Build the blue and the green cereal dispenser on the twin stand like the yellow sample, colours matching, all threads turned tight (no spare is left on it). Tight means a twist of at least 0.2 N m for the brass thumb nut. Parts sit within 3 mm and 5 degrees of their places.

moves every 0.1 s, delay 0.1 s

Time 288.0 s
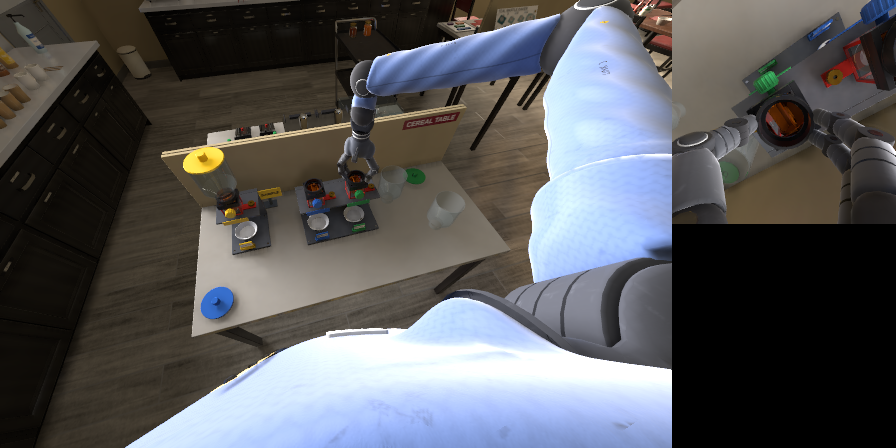C555 R520667422500600500406500535067t500455676i515545678m485543677e611542381 E485556

R500497498t500499500i500501500m500501500
R499496498t500498500i500502500m500502500
R499489499t500497500i500503500m500503500
R500482499t500496500i500504500m500504500e503491498
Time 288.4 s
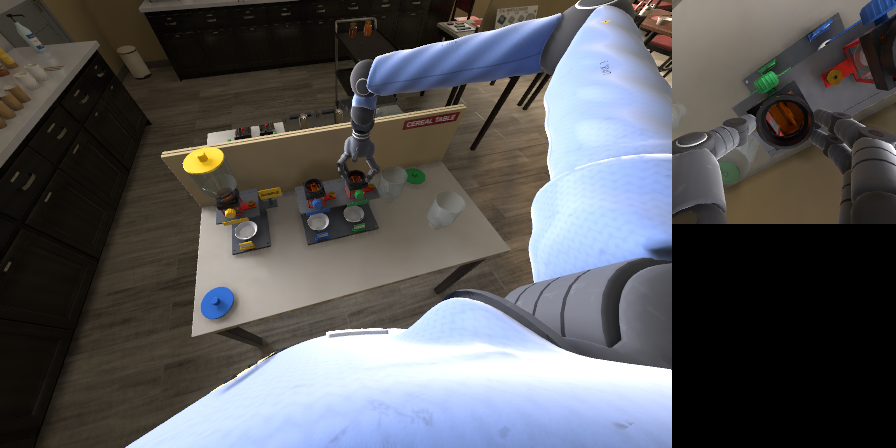C555 R520665422500600500406500535073t500452676i515548678m485546678e611541381 E485556

R505479502t500488500i500512500m500512500e507490496
R512482506t500481500i500519500m500519500e509493495
R522486512t500477500i500524500m500525500e513496493
R529489516t500475500i500525500m500527500e517497491
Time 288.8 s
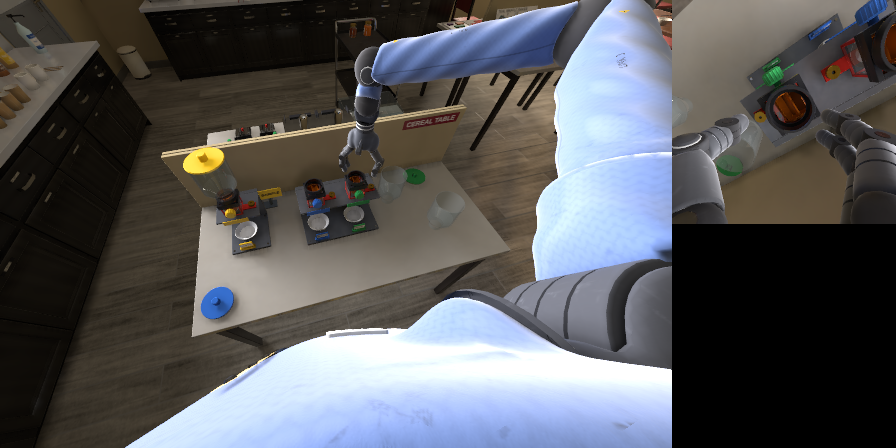C555 R525658426500600500406500535109t500434677i515566679m485564678e616537378 E485556

R533493518t500480500m500517500e516497491
R534495519i500511499m500512500
R533498518m500506500
R533501518t500498500
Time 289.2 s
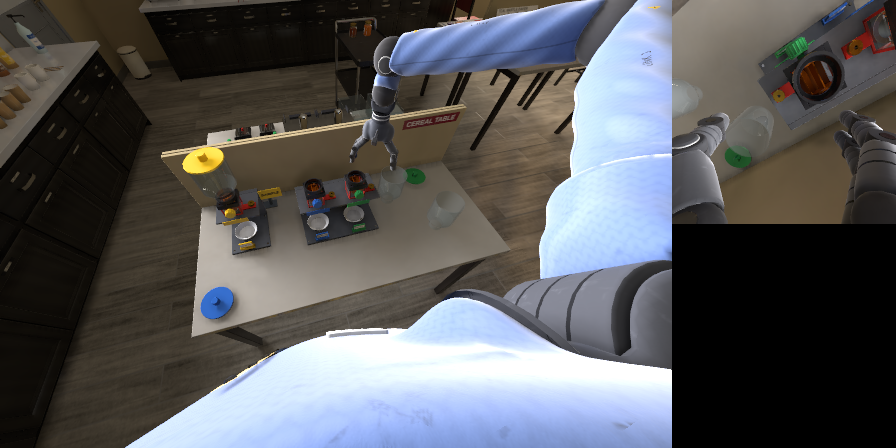C555 R539657434500600499406500535148t500414677i515584678m485585678e623536374 E485556

R532508517
R531514516i500501500e508507496
R530518515
R528519515
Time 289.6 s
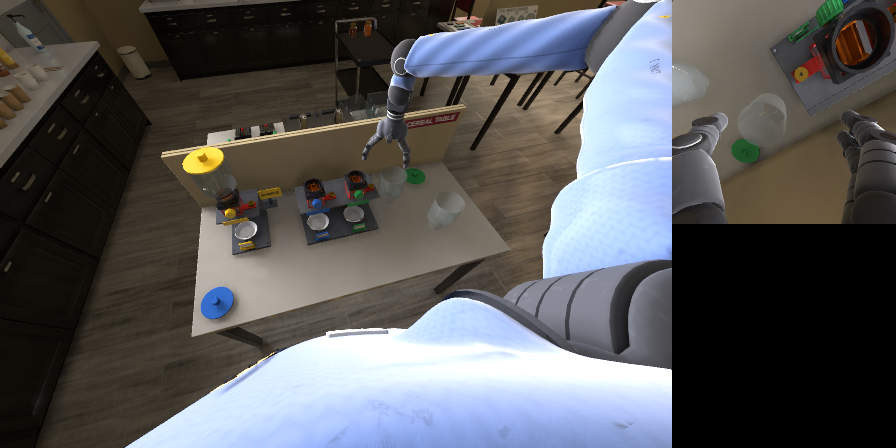C555 R552662440500600499406500535150t500413677i515585678m485586678e626538372 E485556

R527522513
R526524512
R523526511502501500500
R518528509e500515501
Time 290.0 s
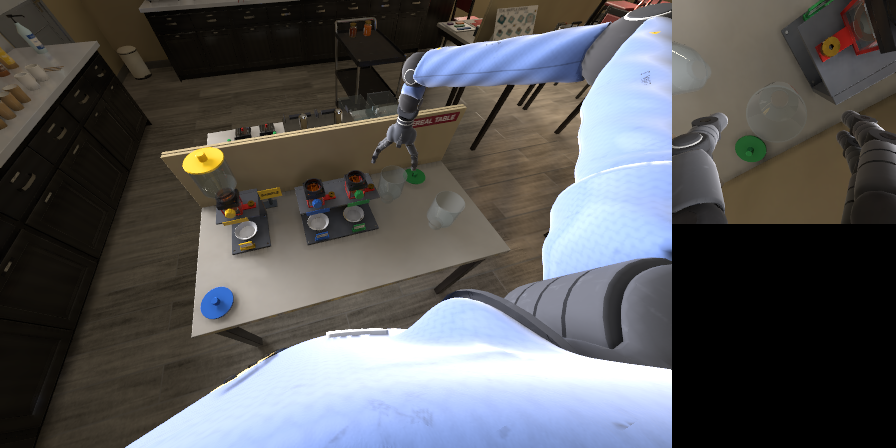C555 R563672447500600499407500536151t500413677i515586678m485586678e628543371 E485556

R511525505
R504518501
R501509499
hold
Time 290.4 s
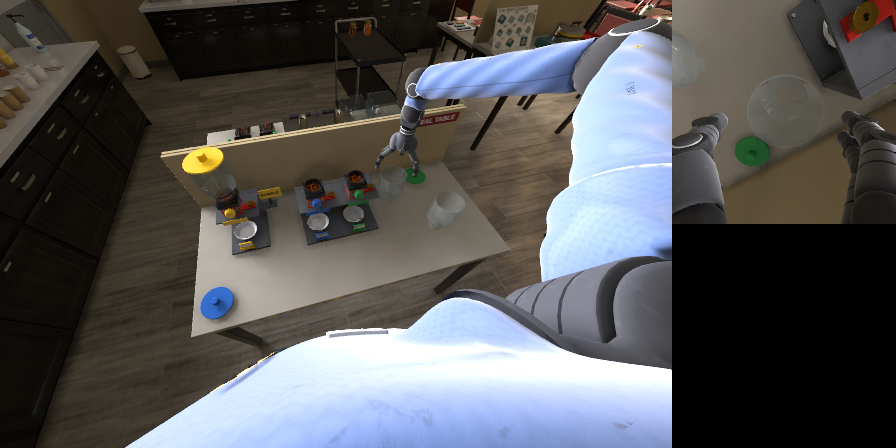C555 R567682449500600500407500536151t500413677i515586678m485586678e628548371 E485556

hold
hold
R499505499t500504500i500495500m500496500
R498512499t500512500i500488500m500489500
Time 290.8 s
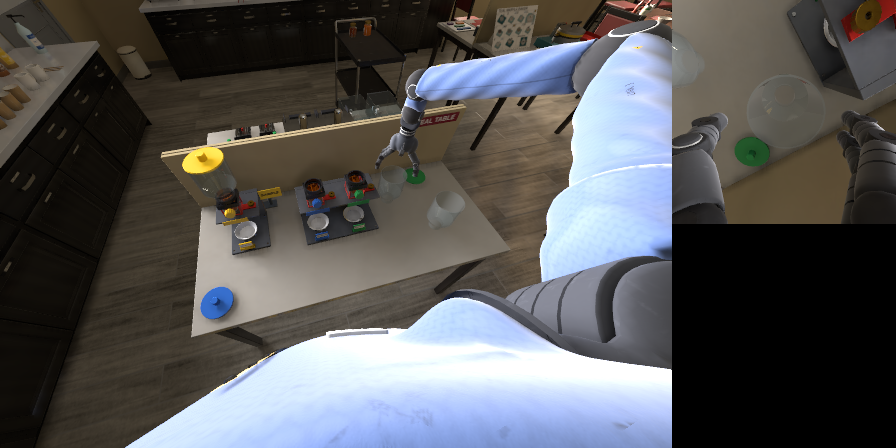C555 R567682449500600500407500536150t500413677i515586678m485586678e629548371 E485556

R497517498t500512500i500488500m500489500
R498516498t500509500i500488500m500489500
R499514498t500505500i500488500m500489500
R499510498t500505500i500489500m500489500
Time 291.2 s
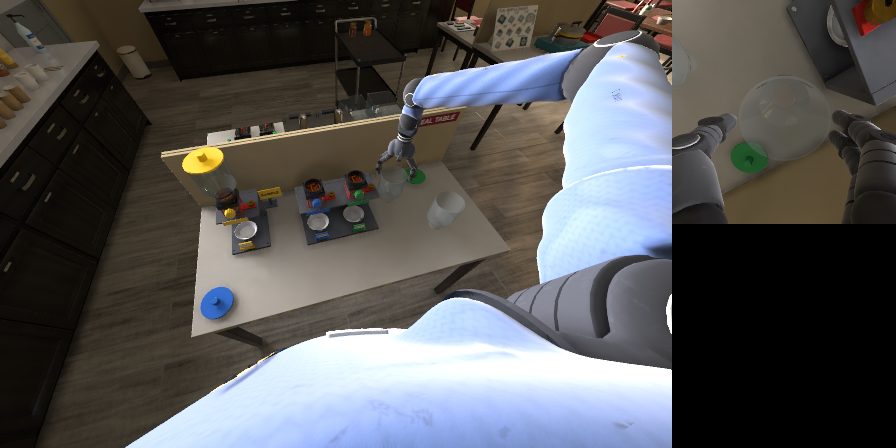C555 R567690449500600500407500536123t500426677i515571678m485572679e627552372 E485556

R499505499t500506499i500502500m500491499
Rt500503502i500496501m500498501
Rt500512503i500488501m500492501
Rt500520503i500480501m500484502
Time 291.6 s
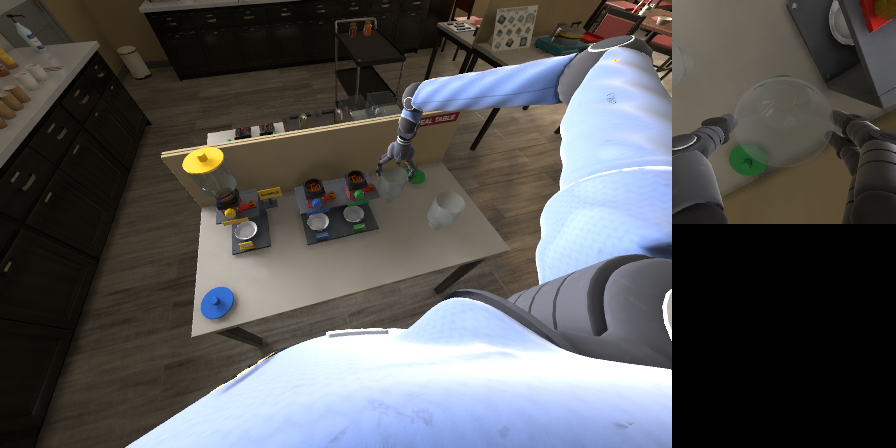C555 R567692449500600500407500536117t500428678i515567678m485568678e627554373 E485556

Ri500482501
Rt500524500i500478500m500480500
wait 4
R499489498
R499477498500500499500
